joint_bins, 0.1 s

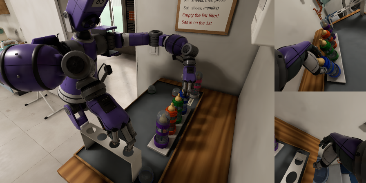R joints 144 65 -120 106 76 -65 54, 528 -317 1144, 0 1 -100, 99 -17 0, 64, tips 15 7 124, 24 86 125, 6 86 126, -10 40 66. L joints 109 47 -94 76 117 -56 -45, 577 182 1046, 2 -2 -100, -42 91 -2, 43, tips 19 -17 124, 24 -74 125, 6 -75 126, -10 -43 56. Torso joints 487. Base. Camera 733 -527 1477, -47 71 -53, 84 54 -2

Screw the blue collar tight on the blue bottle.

128 128 128 128 128 128 128 171 128 128 128 128 128 128 128 128 128 128 128 128 128 128 128 128 128 128 128 74 126 144 134 129 120 130 129 120 132 128 128 128 128 128 128 128
